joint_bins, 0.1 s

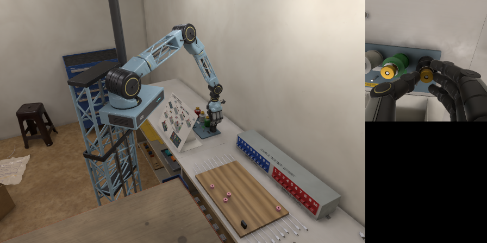R joints -71 68 -13 89 29 27 81, 387 621 110, -1 0 -100, 75 -66 -1, 24, tips 0 -24 176, 30 18 177, 0 23 179, -30 17 177. Torso joints 798. Base. Camera 758 -1016 1156, -30 79 -53, 94 34 -2

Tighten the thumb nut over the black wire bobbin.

122 130 119 128 142 132 160 15 128 128 128 128 128 128 128 128 128 128 128 128 128 128 128 128
